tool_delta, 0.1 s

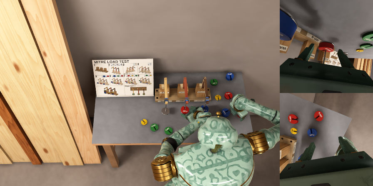R 536 1768 812, 14 99 8, 53 -1 -85, 78. L 236 1862 883, -42 71 57, -80 1 -60, 78. Base. Camera 1961, -4 87 49, 100 5 0

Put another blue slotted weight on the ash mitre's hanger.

R499476535509525486500 L489517477513514507500 B500500500
